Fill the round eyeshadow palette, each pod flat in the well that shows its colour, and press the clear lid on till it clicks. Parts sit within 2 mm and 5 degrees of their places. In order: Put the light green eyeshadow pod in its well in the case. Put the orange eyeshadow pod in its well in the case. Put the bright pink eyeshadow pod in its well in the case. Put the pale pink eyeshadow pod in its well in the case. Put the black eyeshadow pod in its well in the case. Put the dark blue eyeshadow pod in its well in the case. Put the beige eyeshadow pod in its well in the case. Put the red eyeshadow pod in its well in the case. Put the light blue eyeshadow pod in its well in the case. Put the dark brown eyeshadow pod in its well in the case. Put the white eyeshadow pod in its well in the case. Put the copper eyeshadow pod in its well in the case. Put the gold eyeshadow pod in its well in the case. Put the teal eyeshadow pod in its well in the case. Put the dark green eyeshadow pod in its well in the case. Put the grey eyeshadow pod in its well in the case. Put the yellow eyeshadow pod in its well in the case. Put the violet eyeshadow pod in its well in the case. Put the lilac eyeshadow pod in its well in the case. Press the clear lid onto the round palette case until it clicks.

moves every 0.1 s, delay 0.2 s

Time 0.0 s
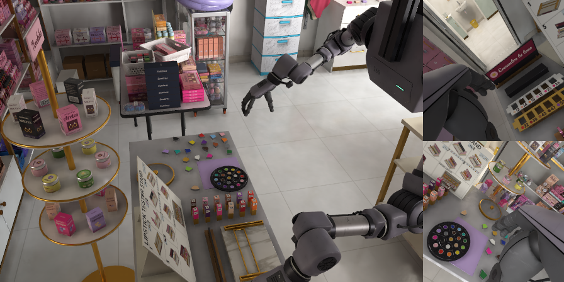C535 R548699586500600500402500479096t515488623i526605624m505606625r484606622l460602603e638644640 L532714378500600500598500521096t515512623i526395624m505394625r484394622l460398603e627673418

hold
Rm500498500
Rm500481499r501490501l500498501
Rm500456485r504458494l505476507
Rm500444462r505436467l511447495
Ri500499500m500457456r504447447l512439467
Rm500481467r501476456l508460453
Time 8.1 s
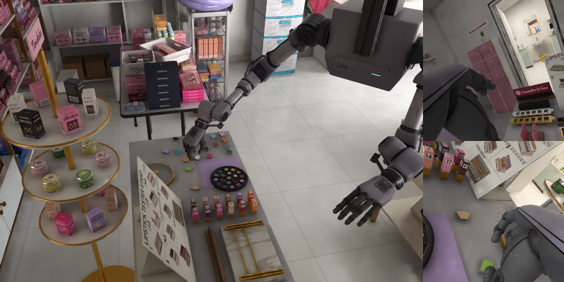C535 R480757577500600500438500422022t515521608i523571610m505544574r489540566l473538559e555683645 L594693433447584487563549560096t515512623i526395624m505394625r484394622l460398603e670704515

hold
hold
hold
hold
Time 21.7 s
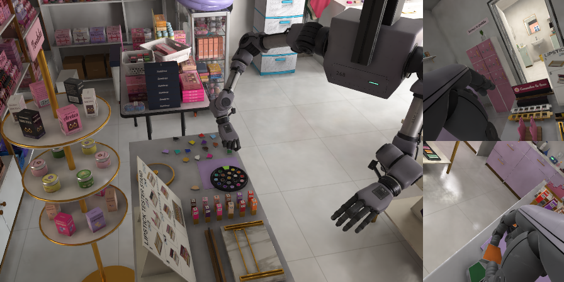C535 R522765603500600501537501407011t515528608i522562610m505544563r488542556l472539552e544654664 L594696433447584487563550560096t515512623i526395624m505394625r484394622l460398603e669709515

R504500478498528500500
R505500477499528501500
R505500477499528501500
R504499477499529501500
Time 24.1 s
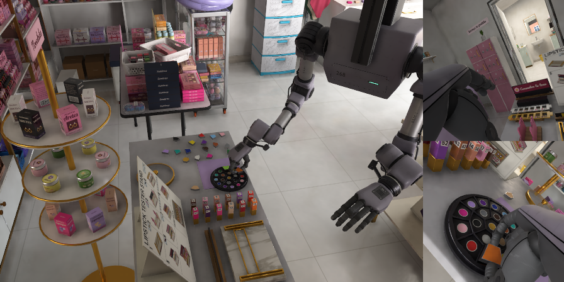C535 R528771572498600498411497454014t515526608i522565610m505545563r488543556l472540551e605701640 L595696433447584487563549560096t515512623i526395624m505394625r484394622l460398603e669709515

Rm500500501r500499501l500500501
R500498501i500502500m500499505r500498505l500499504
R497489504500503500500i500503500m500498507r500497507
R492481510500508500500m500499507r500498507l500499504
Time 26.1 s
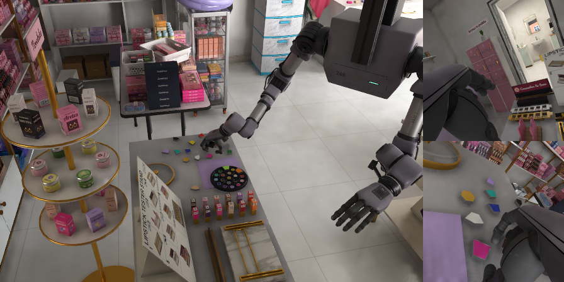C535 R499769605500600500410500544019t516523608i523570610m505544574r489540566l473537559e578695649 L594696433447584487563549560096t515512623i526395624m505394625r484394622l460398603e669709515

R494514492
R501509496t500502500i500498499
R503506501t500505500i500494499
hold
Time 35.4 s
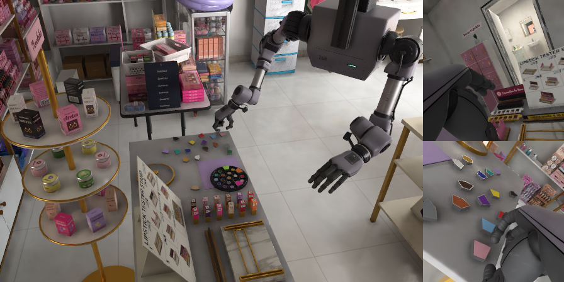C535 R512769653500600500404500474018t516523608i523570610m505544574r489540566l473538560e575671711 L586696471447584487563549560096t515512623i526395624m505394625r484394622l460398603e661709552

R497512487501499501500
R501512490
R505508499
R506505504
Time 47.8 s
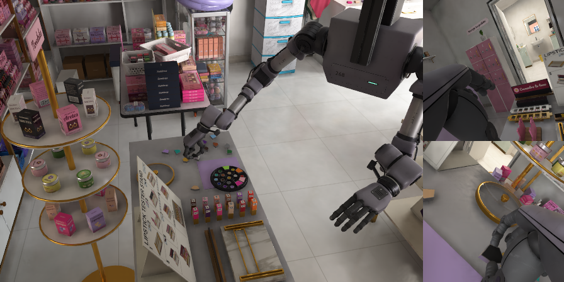C535 R478763588504600497409502460011t515527608i522562609m505545563r488542556l472540551e558688648 L594696433447584487563549560096t515512623i526395624m505394625r484394622l460398603e668709515

hold
R510500494500507499500
R521500486500515498500
R534502479500524497500
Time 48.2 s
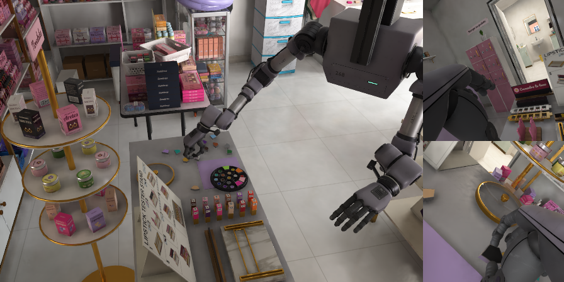C535 R479763587504600497407503463011t515527608i522562609m505545563r488542556l472540551e559689648 L593696433447584487563550560096t515512623i526395624m505394625r484394622l460398603e668709515

R541501474500530496500
R547500470500534495500
R548500468501535495500
R548501469502535494500
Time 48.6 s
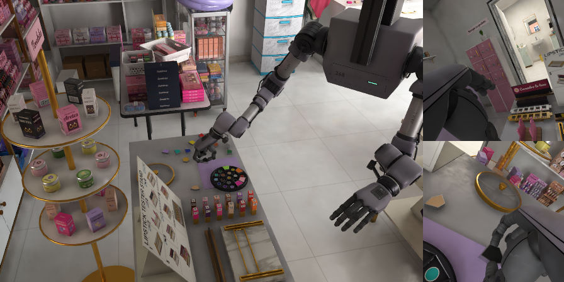C535 R496763577508599494400508504011t515527608i522562609m505545563r488542556l472540551e575702636 L594696433447584487563549560096t515512623i526395624m505394625r484394622l460398603e668709515

R547501469502535494500
R544502470502532494500
R540505473503528494500
R528508481502520495500
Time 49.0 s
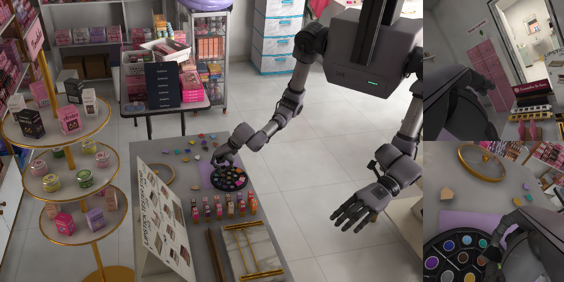C535 R518764562512599490419515557011t515527608i522562609m505545563r488542556l472540551e592711611 L594696433447584487563550560096t515512623i526395624m505394625r484394622l460398603e668709515

R516509490501511497500
R507507497501505498500t502506499i500493498r500501500
R503504498501502499500
hold
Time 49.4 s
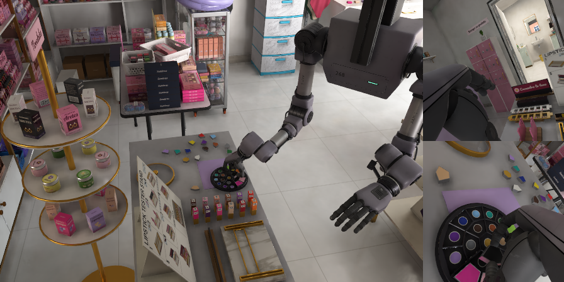C535 R524767559514599490429517569011t515527608i522562610m505545563r488542556l472540551e597712600 L594696433447584487563549560096t515512623i526395624m505394625r484394622l460398603e668709515

hold
hold
hold
hold
hold
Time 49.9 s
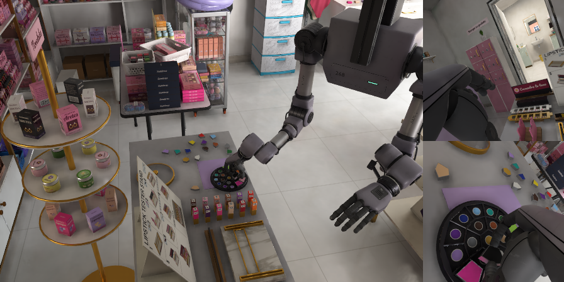C535 R525767558514599491430517569011t516527608i522562610m505545563r488543556l472540551e597712600 L594696433447584487563549560096t515512623i526395624m505394625r484394622l460398603e668709515

R500500501
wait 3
R499506500502506499500
R499511500503510498500t501505498i500495497
R499509499502508499500t500502499i500498499
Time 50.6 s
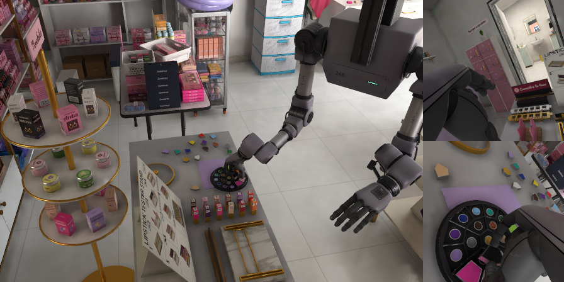C535 R525767559514599491430517570011t516527608i522562610m505545563r488543556l472540551e596712599 L594696433447584487563549560096t515512623i526395624m505394625r484394622l460398603e668709515

R499504500501503500500t500499500i500501500
hold
Rt500499500i500501500
Rt500499500i500501500
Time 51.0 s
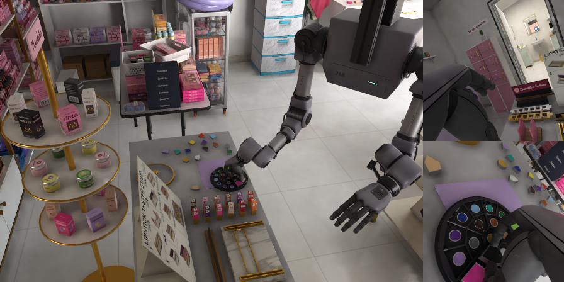C535 R524771559515599492437516576013t515527608i522563610m505545563r488543556l472540551e594711597 L594696433447584487563549560096t515512623i526395624m505394625r484394622l460398603e668709515

Rt500496500i500503500
Ri500503500
Ri500503500m500500501r500499501l500500501
Rt500501500i500502499m500499505r500498505l500499504
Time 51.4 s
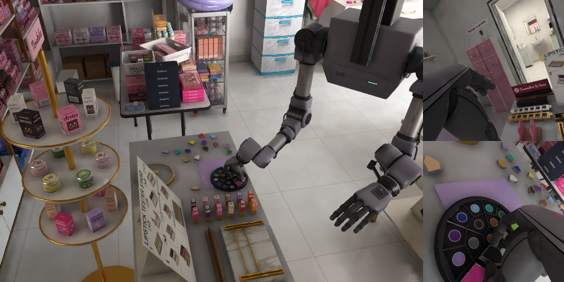C535 R524771559515599492437516576016t515524609i523565610m505545563r488543556l472540551e594711597 L594696433447584487563549560096t515512623i526395624m505394625r484394622l460398603e668709515

R500499500t500501500i500503499m500498507r500499505
R497490503500498500500m500498508r500499505l500499504
R493482508500496501500m500500506r500499505l500499504
R481485521499490502500m500500504r500499504l500499504
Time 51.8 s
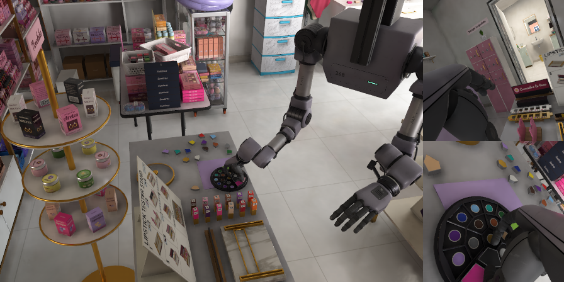C535 R524769559515599492436516576018t515523609i523569610m505543569r488541561l473539555e594712598 L594696433447584487563549560096t515512623i526395624m505394625r484394622l460398603e668709515

R470492533499484503500m500500503r500499503l500499503
R462496542499480504500l500499502
R461498543499478505500m500500501r500500501
R460499545499477505500
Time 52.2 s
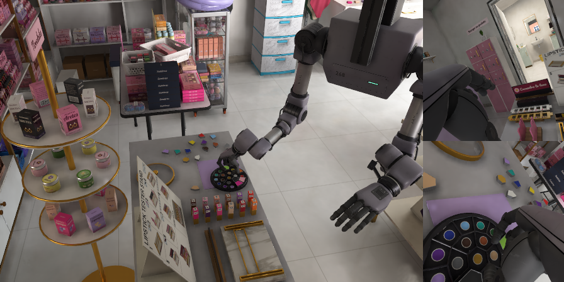C535 R515765569513599494424514564018t515523609i523570610m505543574r489540565l473538559e587710614 L594696433447584487563549560096t515512623i526395624m505394625r484394622l460398603e668709515

R459500545499478505500
R458500545500478505500
R459500544500478505500
R460500544500477504500
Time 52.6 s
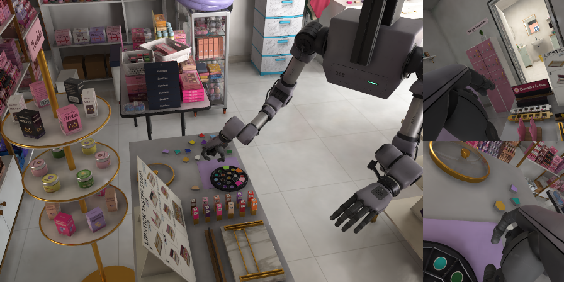C535 R497765588508600496407509535018t515523609i523570610m505543574r489540566l473538559e573699640 L594696433447584487563549560096t515512623i526395624m505394625r484394622l460398603e669709514

R460500544500478504500
R462501542500479504500
R465504538500481504500
R475508528500487503500
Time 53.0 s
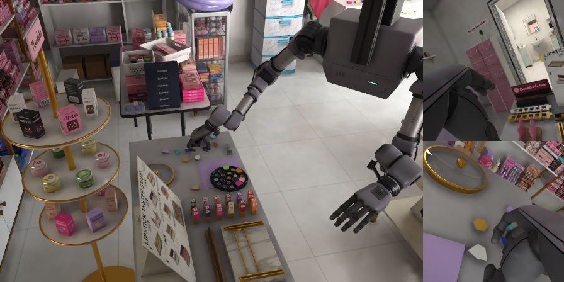C535 R478765608503600499400503499018t515523609i523570610m505543574r489540566l473538559e559682656 L594696433447584487563549560096t515512623i526395624m505394625r484394622l460398603e668709514

R486511516500493502500
R494509507500497501500
R498505503
R499502502501499501500
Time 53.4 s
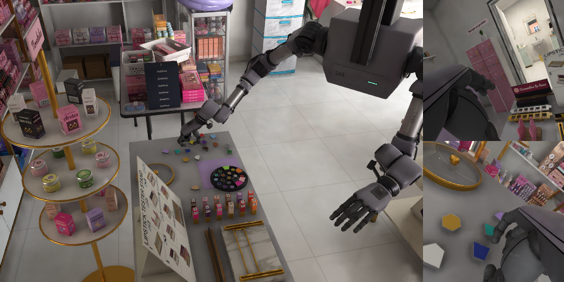C535 R470768616501600499401500485018t515523609i523570610m505543574r489540566l473538559e556680656 L594696433447584487563549560096t515512623i526395624m505394625r484394622l460398603e668709515

hold
R500500500500500500500
hold
hold
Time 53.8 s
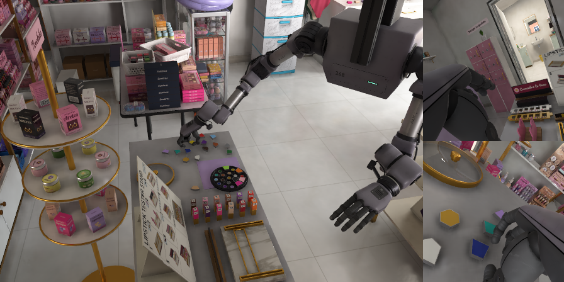C535 R470769617500600500401500484018t515523609i523570610m505543574r489540566l473538559e557681655 L594696433447584487563549560096t515512623i526395624m505394625r484394622l460398603e668709515

R497507493
R495513487
R500512489
R506507498
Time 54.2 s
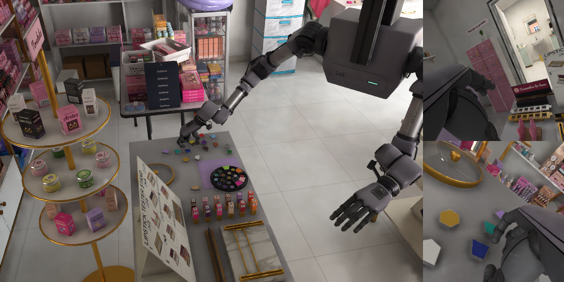C535 R469771615500600500401500484018t515523609i523570610m505543574r489540566l473538559e557685651 L594696433447584487563549560096t515512623i526395624m505394625r484394622l460398603e668709515

R507505504
R506505502t500502500i500498500
R504504500t500505500i500499500
hold
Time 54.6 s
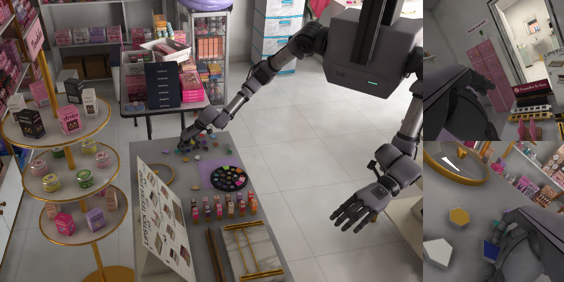C535 R471774614500600500401500484018t515523609i523570610m505543574r489540566l473538559e559687650 L594696433447584487563549560096t515512623i526395624m505394625r484394622l460398603e668709515

R500501501i500501500
hold
Rt500501500
Rt500501500
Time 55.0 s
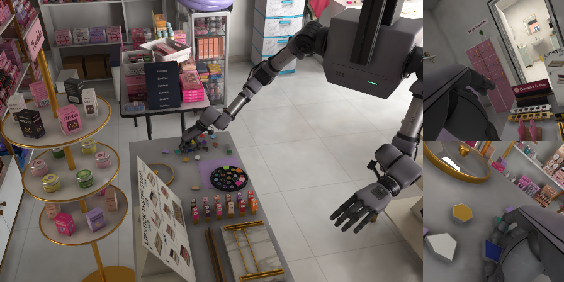C535 R471775614500600500401500484013t515528609i523569610m505543574r489540566l473538559e559687650 L594696433447584487563549560096t515512623i526395624m505394625r484394622l460398603e668709515

Rt500502500
Rt500502500
Rt500502500
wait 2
Rt500501500
hold
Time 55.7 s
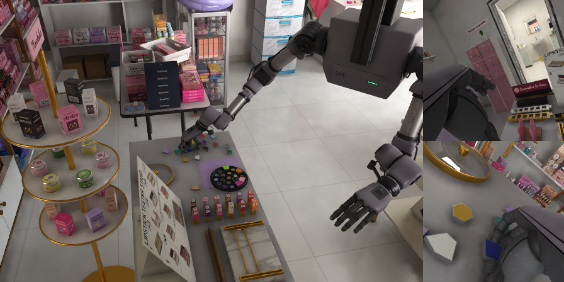C535 R471775614500600500401500484011t515531609i523570610m505543574r489540566l473538559e559687650 L594696433447584487563549560096t515512623i526395624m505394625r484394622l460398603e668709515

Rt500499500
Rt500499499i500497499m500500499
Rt501502498i500495498m500500497r500500497l500500498
Rt501503498i500494498
Rt501501499i500497499m500500499r500500498
Rt500496500i500501500m500500501r500500501l500500501
Rt500493501i500503501m500500503r500500503l500500502
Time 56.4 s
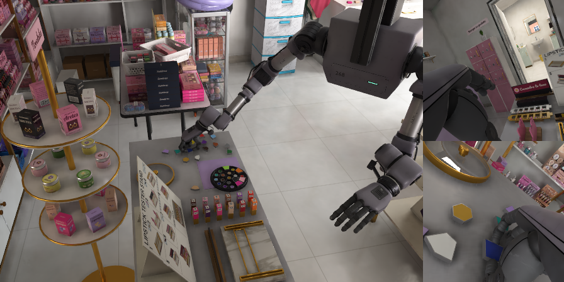C535 R471775614500600500401500484009t516530608i523567609m505543572r489540563l473538558e559687650 L594696433447584487563549560096t515512623i526395624m505394625r484394622l460398603e668709515

Rm500500502
hold
R500499500
R500496500
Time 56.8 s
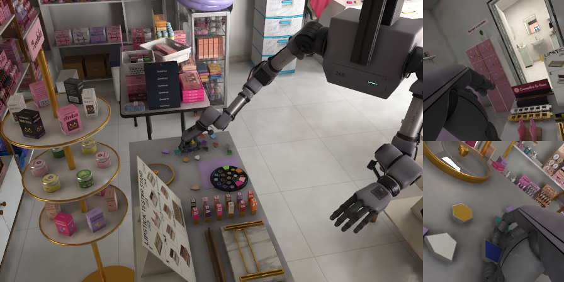C535 R471775614500600500401500484017t516524609i523569609m505543574r489540566l473538559e559687650 L594696433447584487563549560096t515512623i526395624m505394625r484394622l460398603e668709515

R500492500
R500488500
R500488500
R500493500
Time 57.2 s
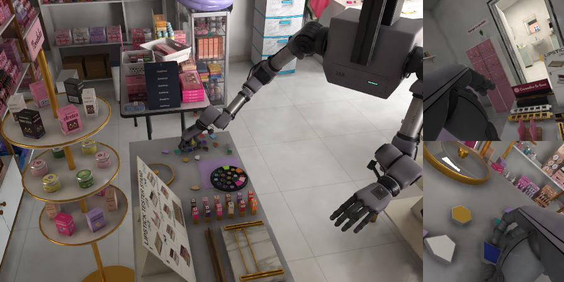C535 R471771614500600500401500484018t516524609i523569609m505543574r489540566l473538560e559684653 L594696433447584487563549560096t515512623i526395624m505394625r484394622l460398603e668709515

R500498500
hold
hold
R498492503
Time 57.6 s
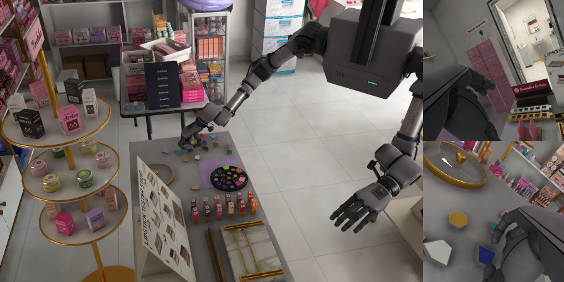C535 R471770614500600500401500484018t516524609i523569609m505543574r489540566l473538560e558683654 L594696433447584487563549560096t515512623i526395624m505394625r484394622l460398603e668709515

R497486505
R496494506
R497506505
R499508503
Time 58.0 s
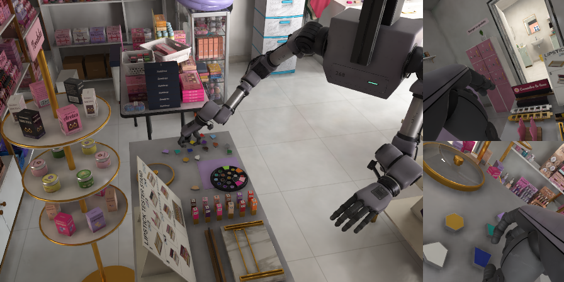C535 R470766616500600500401500484018t516523609i523569609m505543574r489540566l473538560e556679657 L594696433447584487563549560096t515512623i526395624m505394625r484394622l460398603e668709515

R499504502
hold
hold
hold
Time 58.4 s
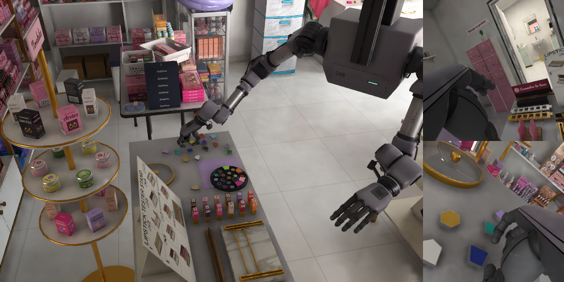C535 R470769617500600500401500484018t516523609i523569609m505543574r489540566l473538560e557681655 L594696433447584487563549560096t515512623i526395624m505394625r484394622l460398603e668709515

R503508494500502500500
R505515489500503500500
R507515491
R505510498t500502500i500498500
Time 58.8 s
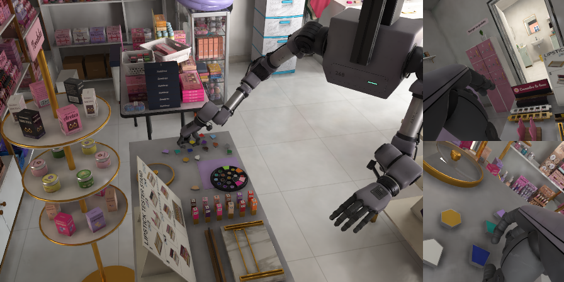C535 R471772614500600500401500486018t516523609i523569609m505543574r489540566l473538560e558685652 L594696433447584487563549560096t515512623i526395624m505394625r484394622l460398603e668709515

R502505502t500505500i500495500
R501502501
Ri500495500
Rt500499500i500498500
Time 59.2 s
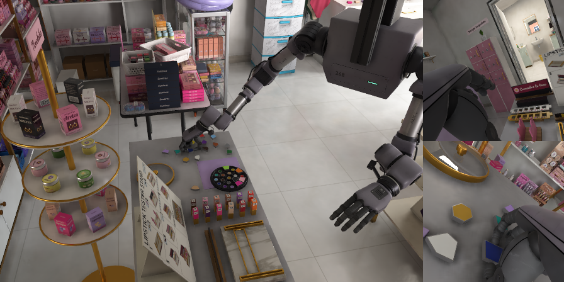C535 R472775614500600500401500487012t516527609i523566610m505543574r489540566l473538560e560687651 L594696433447584487563549560096t515512623i526395624m505394625r484394622l460398603e668709515

Rt500499499i500498499r500500499
Rt501502498i500496498m500500497r500500497l500500498
R500499500t501504498i500496498
R501488498t501506498i500494498m500500497r500500497l500500497
